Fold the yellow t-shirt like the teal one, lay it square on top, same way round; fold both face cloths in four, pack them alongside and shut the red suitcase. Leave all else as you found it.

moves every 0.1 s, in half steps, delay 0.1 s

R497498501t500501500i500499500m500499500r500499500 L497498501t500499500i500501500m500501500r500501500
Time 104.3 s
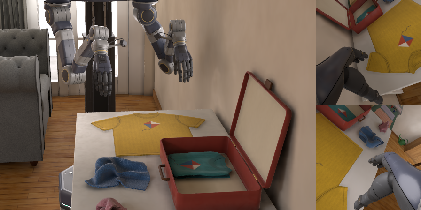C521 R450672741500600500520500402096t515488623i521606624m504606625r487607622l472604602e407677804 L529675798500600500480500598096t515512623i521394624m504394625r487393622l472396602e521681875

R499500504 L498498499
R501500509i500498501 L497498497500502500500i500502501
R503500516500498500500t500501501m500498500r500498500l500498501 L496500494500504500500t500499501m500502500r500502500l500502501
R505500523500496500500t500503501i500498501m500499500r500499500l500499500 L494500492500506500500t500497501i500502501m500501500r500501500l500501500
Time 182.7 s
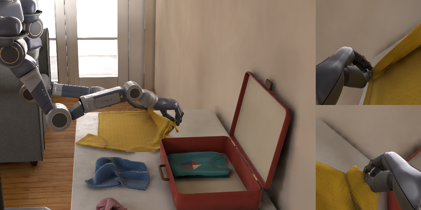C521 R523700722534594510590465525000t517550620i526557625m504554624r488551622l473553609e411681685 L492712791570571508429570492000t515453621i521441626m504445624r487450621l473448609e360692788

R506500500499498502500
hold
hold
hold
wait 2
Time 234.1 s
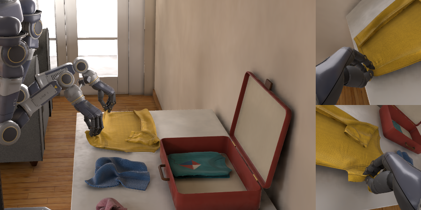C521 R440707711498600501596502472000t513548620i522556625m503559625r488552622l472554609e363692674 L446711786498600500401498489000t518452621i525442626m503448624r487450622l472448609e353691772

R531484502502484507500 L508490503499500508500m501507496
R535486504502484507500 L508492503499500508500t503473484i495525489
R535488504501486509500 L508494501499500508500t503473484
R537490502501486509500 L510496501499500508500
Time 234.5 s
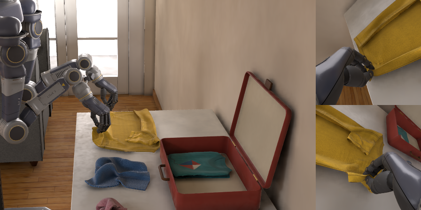C521 R447704712492600501598508484000t513548620i522556625m503559625r488552622l472554609e371692680 L448709786492600499401492489000t517452622i524441627m503448624r487451622l472449609e359692790

R537492502502486507500 L510496501499500508500e537490581
R535496502502484507500 L510496501499500508500e537488570
R535498504502484507500 L512498502499500508500e535486550
R535500504500484506500 L513500500497500508500e534486537
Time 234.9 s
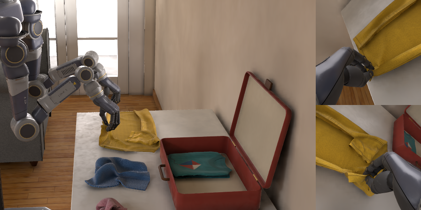C521 R454703713486599501599514494000t513548620i522556625m503559625r488552622l472554609e378692684 L450709786486599499402486489000t517452622i523441627m503448624r487451622l472449609e365690802

R535502504499484508500 L512500502497500508500
R535504504499484508500 L512500502499500508500
R535504504500484506500 L514500503499500508500
R533502503500484506500 L514502503499500508500
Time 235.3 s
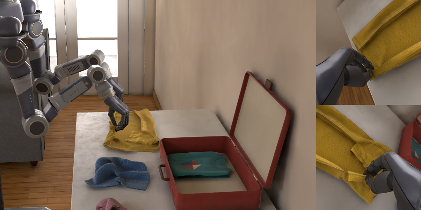C521 R463703714479598498597521507000t513549620i522556625m503559625r488552622l472554609e389690689 L454709787479598498403479489000t517452622i523441627m503448624r487451622l472449609e374687810

R532504505499484508500 L515502501499500508500
R532506505499484508500 L513502500499500508500
R532508505500486506500 L512504502500500506500
R532510505498486506500 L513506500498500506500
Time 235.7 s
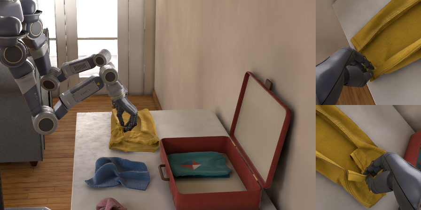C521 R471705715473596495594527519000t513549620i522556625m503559625r488552622l472554609e398687691 L457710787472596497405472489000t517452622i523441627m503448624r487451622l472449609e380684814

R528512504497486508500 L511508500497500508500
R524512504497488508500 L510508501499500508500
R520510503499492504500e521488512 L508508501500500506500
R515508501499494502500 L504506499
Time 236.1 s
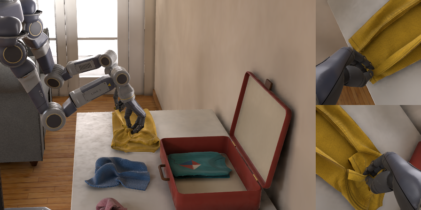C521 R477707716468594490590533527000t513549620i522556625m503559625r488552622l472554609e404684693 L459712787467594496406467490000t517452622i523441627m503448624r487451622l472449609e385682815

R508506501499496502500 L502502501499500502500
L500500500
hold
R498498499
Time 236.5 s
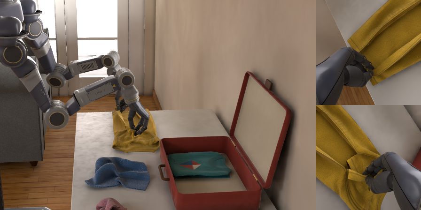C521 R479708716468594489589534529000t513549620i522556625m503559625r488552622l472554609e405683694 L460712788465594496407465490000t517452622i523441627m503448624r487451622l472449609e385682815

hold
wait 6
R504500499500498500500
R510502501500496500500 L501500498
R516502501502496501500 L503500499
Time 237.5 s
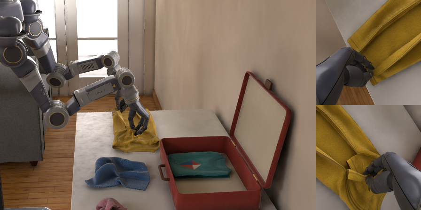C521 R479709716468594489589534530000t513549620i522556625m503559625r488552622l472554609e406682694 L460712788465594496407465490000t517452622i523441627m503448624r487451622l472449609e386682815

R519502500502496501500t506520489i498482492 L502500501i496525489
R513500500501496498500t505513495i498486495m501491497 L500500500501500498500t502481490i497520492m501505498r500498500l500498500
R504498499502498494500t505510496i498488495m501492497 L498498499502500494500t499498499i497509496m501498500r500494500l500494500
R500498500503500492500t504505499i498491497m501494498r500501500l500501500 L496498499501500492500t498511502i497501498m501494501r500492500l500491500
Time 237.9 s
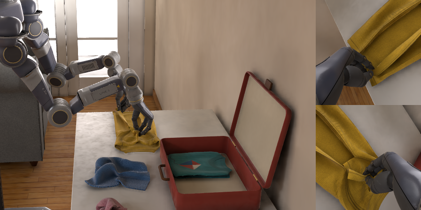C521 R483709717468594489588534532000t513548620i522557626m503559626r488552622l472554609e408681694 L461713788466594496406466490000t517452622i524441627m503448624r487450622l472448609e385682815

R498498499503500492500t503494502i499498498m501498498r500506500l500506500 L496498499501500492500t498513503m501494501r500492500
R496498499503500492500t503485504i499504500m501502500r500508499l499509500 L498498499501500492500t498517503i498498499m501491501r500492500l500493500
R496500499503500492500t503485504m501501500r500508500 L498498499500500494500m500495501l500495500
R498498499503500492500t502484502i499508500m500505500r500508500l500507500 L498498499503500492500i500495500m500495500r500494500l500494500
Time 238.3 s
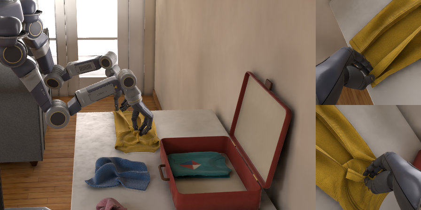C521 R483709717473596490590529533002t514542622i521558625m504559625r488557622l472559609e406683693 L461713788471596496405471489008t515465624i521442625m504441625r487441621l472440609e382683814

R496498499503500492500t500493501i500504500m500503500r500504500 L496498499503500492500t500502500
R497498497503500492500t500495500i500505500m500506500r500506500l501506500 L496498499501500492500t501502499i501495500m500496499r500495500l500495500
R497498497503500491500m500504500 L496496499501500490500m500497500r500497500
R496496499505500485500t500496500i500505500m500505500r500505500l500505500 L496496499501500484500t500504500i500495500m500495500r500495500l500495500
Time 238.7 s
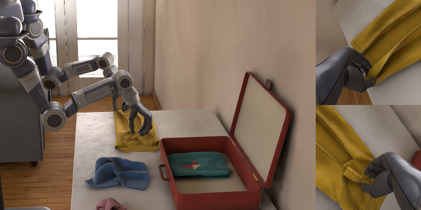C521 R483709717479597492591523533021t515528625i521564625m504564625r488564621l472566609e403684692 L461712788477597497403477489020t515471625i521436625m504436625r487435621l472433609e379685813

R494494500508502477500t500497500i500503500 L494496498502500475500t500504500i500496500
R490490499509504474500t500495500i500505500m500505500r500505500l500505500 L494492498504500472500t500505500i500495500m500495500r500495500l500495500e444522459
R490486499510504472500t500497500i500503500m500503500r500503500l500503500 L496486499504500472500t500504500e446520449
R492484499509504474500t500495500i500505500m500505500r500505500l500505500 L496484499504500472500t500505500i500495500m500495500r500495500l500495500
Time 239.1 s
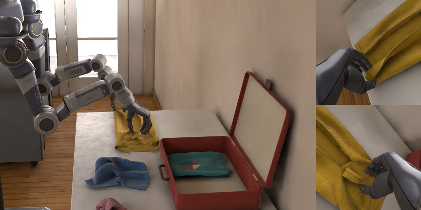C521 R482707717497600498595504532031t515524625i521570625m504570625r488570622l472572609e391689689 L461711788496600499401496489031t515476624i521430625m504430625r487429622l472427609e366690803

R490482499509502474500t500497500i500503500m500503500r500503500l500503500 L499482497504502472500t500504500m500496500
R489478500509502474500t500495500i500505500m500505500r500505500l500505500 L501480496504502472500t500505500i500495500m500495500r500495500l500495500
R489478500509504474500t500497500i500503500m500503500r500503500l500503500 L501478498504500472500t500504500
R489478500509504475500t500495500i500505500m500504500r500505500l500505500 L498478499504498476500t500504500i500496500m500496500r500496500l500496500
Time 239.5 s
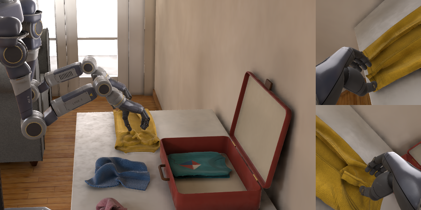C521 R482703717517598505594482530040t515519625i521575625m504575625r487575622l472577610e381692685 L462707787518598501402518490041t515481624i521425625m504425625r487424622l472422609e355692777

R489480500509502480500i500503500r500503500l500503500 L498482499503498478500t500504500i500497500m500497500r500497500l501497500
R493486502505502485500t500496500i500503500m500503500r500503500l500503500 L498488499503500484500
R495490502504502489500 L498492499501500490500
R496494501 L500494500500500494500m500499500l500499500
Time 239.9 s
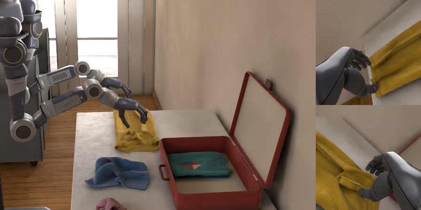C521 R480700717530595509591468527048t515516625i521578625m504578625r487579622l472581610e375692682 L462703787531595504406531490048t515485624i521421625m504421625r487421622l473419609e352689766

hold
L498500499
hold
Ri500501500m500501500r500501500 Lt500501500i500499500r500499500
R496504499501502496500 L498502499501500496500
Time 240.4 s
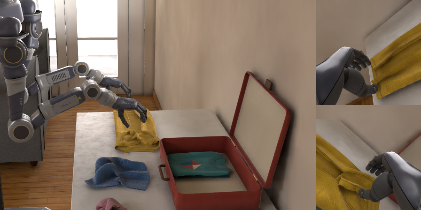C521 R480699717532594510590466526050t515514625i521579625m504579625r487580622l472582610e374692682 L463703787533594504406534490050t515486624i521421625m504420625r487421622l473418609e351689764

R493512495501502492500t500498500i500502500m500502500r500502500l500502500 L498506499501500492500t500502500i500498500m500498500r500498500l500498500
R492520493503504486500 L496510499501500485500i500498500r500498500
R490524492505506480500t500496500i500503500m500503500r500503500l501504500 L497512497503500480500t500503500i500496500m500496500r500496500l500497500
R491528490506508477500 L496516499503500478500i500497500r500497500
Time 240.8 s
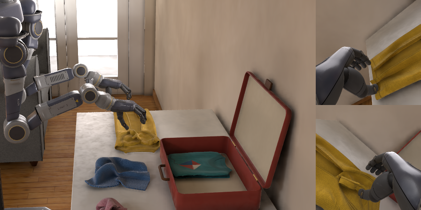C521 R480702716540591511588459523053t515513625i521581625m504581625r487581622l472584610e366692678 L463705787541591505409541490053t515487624i521419625m504419625r487419621l473416609e346686759

R494526492506508477500t500497500i500503500m500503500r500503500l500502500 L498516499502500475500t500503500i500497500m500497500r500497500l500497500
R498518495505506480500 L502512501503500480500
R501510498505504487500 L504510501503500486500l500499500
R511504500503502492500 L509506503
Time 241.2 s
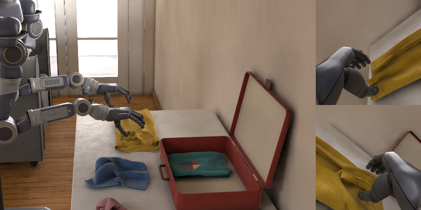C521 R479707715554583512581445517059t515510625i521584625m504584625r487585622l472586610e359691675 L464707787555583507417555491059t514490624i521416625m504416625r487415621l472413609e340685760

R523502502 L514504503
R531500502 L518502504
R535500504 L521500501
R532500505 L520500503e522506503
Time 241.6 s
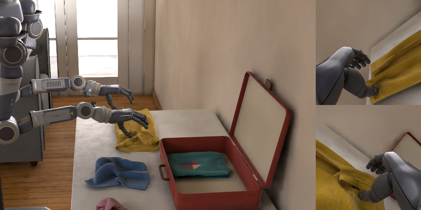C521 R485707715556582512580443516060t515509625i521584625m504584625r487585622l472586610e364692678 L467708788556582507418557491060t514491624i521416625m504416625r487415621l472413609e344687763

R532498505 L520500503
R533498503 L522500503
R532500505 L522500503
R532500505 L524500504
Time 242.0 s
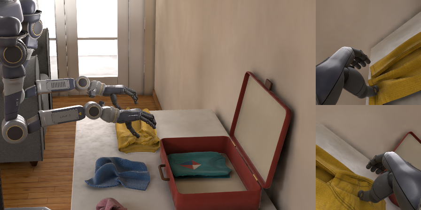C521 R493708716556582512580443516060t515509625i521584625m504584625r487585622l472586610e371692681 L473709788556583507418556491060t514491624i521416625m504416625r487415621l472413609e349688765

R533498503 L524500504
R533498503 L522500503
R530498504 L520500503
R522500503 L518500502
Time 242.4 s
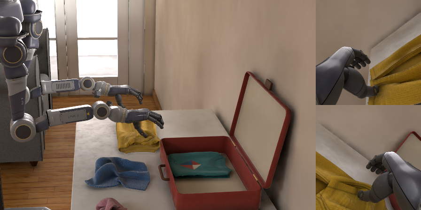C521 R499708717556582512580443516060t515509625i521584625m504584625r487585622l472586610e376692683 L477709789556583507418556491060t515491624i521416625m504416625r487415621l472413609e352690768

R516498501t500502500i500499500m500499500r500497500l500497500 L513498500t501498500i500501500r500503500l500503500
R510494501499500504500t500501500r500499500l500500499 L507496498499500502500t501499500m500501500r500501500l500501500
R504492501499500508500i500499500r500497500l500498499 L505492498498500506500m500501500r500503500l500502500e513504511
R504484501499500508500t500505500i500498500m500499500r500495500l500496500 L503486497499500510500t500495500i500503500m500502500r500505500l500504500e517504512
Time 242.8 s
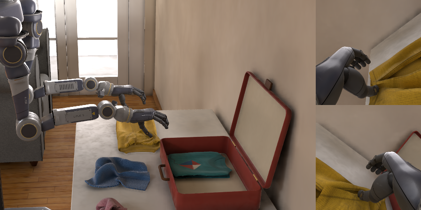C521 R504708718555583512581444517058t515510625i521584625m504584625r487583622l472584610e381692684 L481709789555583507418556491059t515490624i521416625m504416625r487417622l472415609e355691772

R504476499497500509500t500503500i500497500m500497500r500498500l500499500 L501480498498500512500t500497500m500503500r500502500l500502500e519502511
R502468501498500512500t500506500i500496500r500496500l500496500 L499474497498500512500t500493500i500504500m500502500r500504500l500504500e525500490
R500464500498500512500t500501500i500498500m500497500r500501500l501500500 L499468496500500511500t500499500i500502500m500503500r500499500l500499500e534494457
R500464500497500509500t500504500i500498500r500496500l500496500 L502464494499500508500t500496500i500502500m500501500r500504500l500504500e539486435
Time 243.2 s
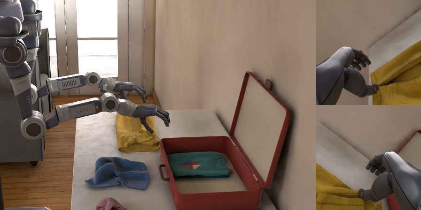C521 R505702718547588510586452517051t515515625i521580625m504581625r487579622l472581609e387691686 L481705789547588505412547490051t515485624i521420625m504418625r487421622l472419609e361691770

R500468500497500508500t500499500r500501500l500501500 L502468494499500508500t500501500m500502500r500499500l500499500e551466397
R500474500500500506500 L499480496e544464405
R498482499500500506500 L498492495499500502500e522478448
R498488499 Le508492484
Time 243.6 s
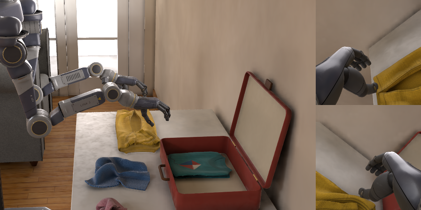C521 R505696718542590509589457518050t515515625i521579625m504580625r487579622l472581609e391690687 L482699788543590505410543490049t515485624i521421625m504420625r487420622l472418609e369685753

hold
hold
hold
hold
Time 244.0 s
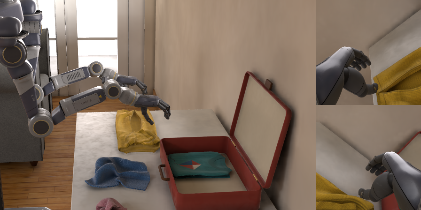C521 R505695718541591509589458518050t515514625i521579625m504580625r487580622l472581609e391689687 L482699788543590505410543490049t515485624i521421625m504421625r487420622l472418609e369685753

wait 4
R499496496499496502500 L487498500499502502500
R501492492499492504500m500499500 L473496499r500501500l500501500
R500488487496486505500 L458494498499502502500
R499484485496482505500t500501500r500499500l500499500 L448492497501504504500t500499500
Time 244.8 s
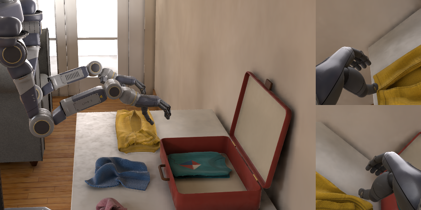C521 R505695716539592510589460522050t515514625i521579625m504579625r487580622l472581609e393689687 L478699787542591504410542491049t515485624i521421625m504421625r487420622l472419609e364686755

R500482481497478508500m500499500 L441490494501506504500i500501500m500501500
R501482479497474509500 L437490493500506506500i500501500m500501500r500501500l500501500
R501484479496472511500i500499500r500499500 L441490492500506506500t500495500i500503500m500502500
R501486479494472511500r500499500l500499500 L448492490500506506500t499500500i500500501m499500500e475484474
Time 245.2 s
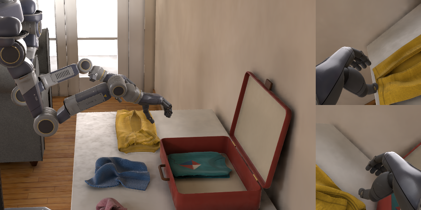C521 R505691712531594514586466539049t515515625i521579625m504578625r487579622l472581609e401686685 L465697786539592503408539495048t515484624i521422625m504421625r487421622l472419609e355685754

R501490479495472509500t500505500i500497500m500498500 L458494492500506506500t500496500i500502500m500501500
R500492481497472509500t500501500i500499500m500499500 L470492494500506506500t500502500i500499500
R500494483495472507500 L480492495500514506500i500500499
R499496485494472504500 L487494495500522506500t500502500r500501500
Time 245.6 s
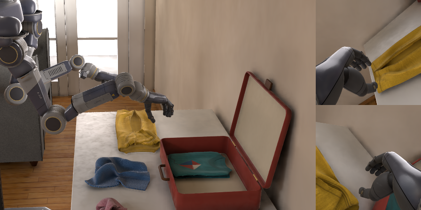C521 R505689708521597516577474558045t515517625i521577626m504577625r487578622l472580609e409682682 L457695784535594501406535499044t515482624i521423625m504422625r487422622l472420609e352685753

R497498484494472504500 L492494493502524507500
R497498484494472504500 L495492490502524507500
R497500484495472502500 L495492483502526507500
R497500484495472502500r500499500 L496492480502526507500t500499500l500501500
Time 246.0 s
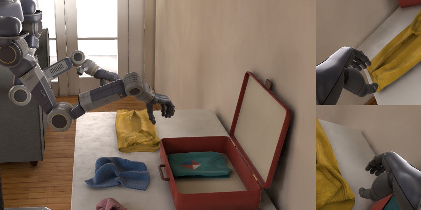C521 R505689705514598515563479574046t515516625i521577626m504577625r487578622l472580609e415678679 L456694782530595497406530517046t515484624i521423625m504423625r487422622l472420609e355690766

R495500483494472504500 L497492478500526506500i500501501m500501500
R495500485494472504500 L498494476500526506500
R496500488495472502500 L499496472502526507500e515502632
R496500488495470502500t500502500i500499500m500499500l500499500 L502496471502526505500t500499500i500501500e522490632
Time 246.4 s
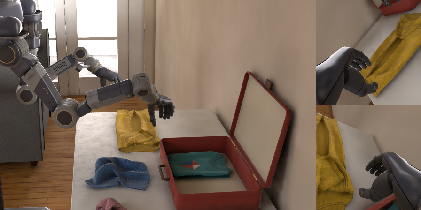C521 R504690701508599514546484587046t515516625i521577626m504577625r487577622l472580609e421673675 L456692777524597492410525536045t515483624i521423626m504423625r487422622l472421609e358692790

R496500488494470504500t500501500 L502496471501524504500t500500501e531482610
R495500490492472504500 L503494467500524506500t500501500e540480586
R494500492493472502500 L506494466502526507500t500501500
R496502494495474502500r500499500 L507496467502526505500t500500499r500501500l500501500
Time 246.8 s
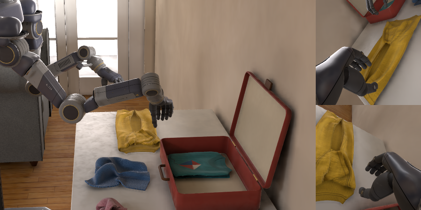C521 R503690699504599511528489595044t515517625i521576626m504576625r487577622l472579609e426668673 L456692771518598490417520551044t515483625i521424626m504423625r487422622l472421609e364689807

R495502496497480503500 L508498465501526503500t500499500
R495502496497486501500 L507498462501524503500
R494502498496490499500 L507500456504524501500
R494506498496492501500i500499500 L508502452504526501500t500499500i500501500
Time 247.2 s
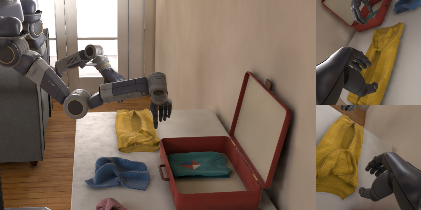C521 R502691698501600508512492599044t515517625i521576626m504576625r488577622l472579609e430663672 L458692762512599489429516569044t515483624i521424626m504423625r487423622l472421609e377683818

R494506498497492501500 L510504448504526501500m500501500
R494508498498492499500 L511506444506524502500
R494508498498492499500 L511508438506524502500
R494510498498492499500t500502500i500499500m500499500r500499500l501499500 L513508432504524501500r500501500l500501500
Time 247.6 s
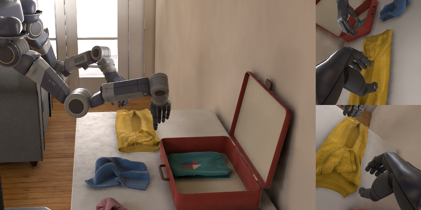C521 R502692697500600506506494600044t515517625i521576626m504576625r488577622l472579609e431662672 L460693751508599491442512580042t515482624i521425626m504424625r487423622l472421609e387679820

R494510498498490499500t500501500 L514508429504524501500e568470488
R494512498497490501500 L515508427504526501500e569468479
R494512498497492501500 L514510424504526501500e566468468
R494514498498492499500l500499500 L515512421504524501500t500499500i500501500e566470457
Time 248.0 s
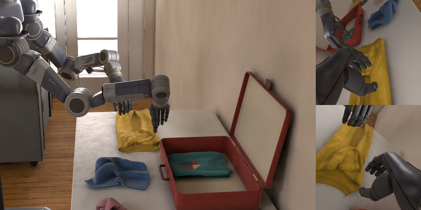C521 R501696697500600504498496600042t515518625i521575626m504575625r488576622l473578609e431661672 L464695734505600494461508592042t515482624i521425626m504424625r487424622l472422609e406671814

R494514498496492499500 L516514417504524501500m500501500e565468448
R496514501496492499500t500501500m500499500 L518514413504524501500m499500500r500501500
R496514501498492499500 L518514411504524501500m500501500
R496514501498492499500 L516516410504524501500
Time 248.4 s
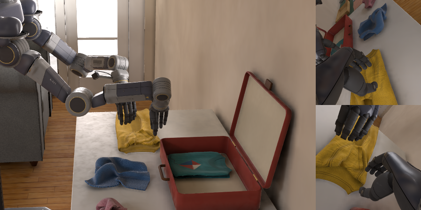C521 R500699696500600502492498600041t515519625i521575626m504575625r488576622l473577609e432661672 L468699715502600497478504598041t515481624i521426626m504425625r487424622l472422609e420663800

R496512501498492499500 L514514416502522501500
R496512501498492499500 L513512426502520501500
R496508501 L511510444502514501500
R497504501498498499500 L506506464500510500500
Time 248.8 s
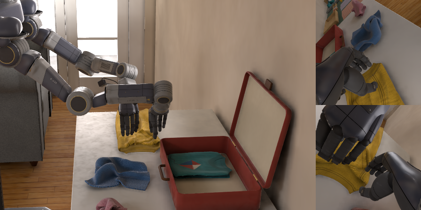C521 R500702696500600500486500599041t515519625i521575626m504574625r488576622l473577609e432660672 L471702697500600500495500600040t515481624i521426626m504425625r487425622l472422609e426656783

R497502501 L501502484
L499500497
hold
hold
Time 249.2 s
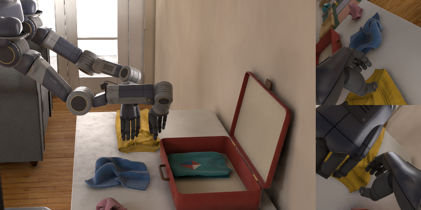C521 R500703696500600500486500599041t515519625i521575626m504574625r488576622l473577609e432660672 L472703693500600499498501600040t515481624i521426626m504425625r487425622l472422609e427655780

hold
hold
R497498503
R494498504 L499498504
hold
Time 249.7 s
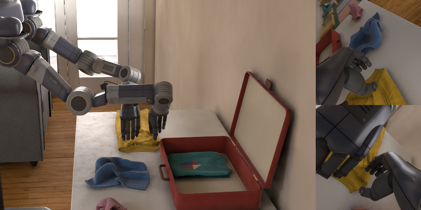C521 R500703696500600500486500599041t515519625i521575626m504574625r488576622l473577609e432661672 L472703694500600499498501600040t515481624i521426626m504425625r487425622l472422609e427655780

hold
hold
R499502502 L496504501
R499506502502500501500 L495508502
R497512501 L495514502503500499500
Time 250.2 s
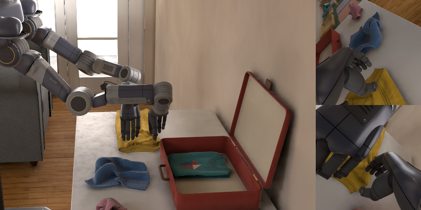C521 R500704697500600500486500599041t515519625i521575626m504574625r488576622l473577609e432660672 L472704694500600499498501600040t515481624i521426626m504425625r487425622l472422609e426656780

R497518501 L495518502
R497524501502500501500 L493524502502500501500e499500496
R499526504 L495526502502500501500
R499526504502500501500 L495526502503500499500
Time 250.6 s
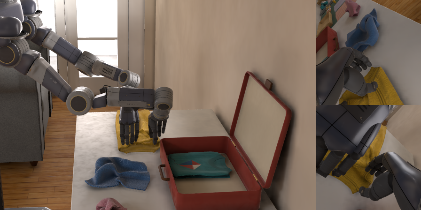C521 R500709697499600502486498599041t515519625i521575626m504574625r488576622l473577609e432660672 L471709694500600501498499600040t515481624i521426626m504425625r487425622l472422609e426657780

R499526504502500501500 L492528504503500499500
R499524502503500499500 L492524504502500501500
R497520501503500499500 L493520502502500501500
R497514501 L496514501
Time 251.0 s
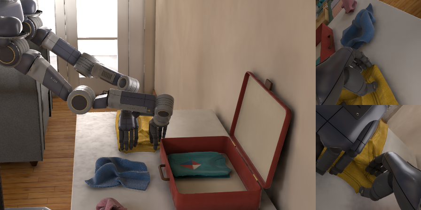C521 R500714697499600503486497599041t515519625i521575626m504574625r488576622l473577609e433660672 L470714694500600503498497600040t515481624i521426626m504425625r487425622l472422609e425658779

R497508501 L497510503503500499500
R497504503500500500500r500499500 L497504503
hold
L497504501
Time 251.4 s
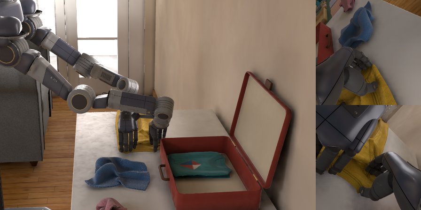C521 R501716697499600504486496599041t515519625i521574625m504574625r487575622l473577609e433659672 L470716694500600504498496600040t515481624i521426626m504426625r487425622l472422609e425659779

hold
Rm500501500
Rr500497500l500497500 Li500501500r500503500l500504500
Rt500507499i500496500m500499500r500493500l500493500 L498504506t500493499i500504499m500501500r500506500l500507500
R496504505t501515497i500493499m500496499r500494500 Lt501484497i500509498m500503499r500506500
Rt502525493i500487497m500493498 L497504508t502473493i500514497m500507499
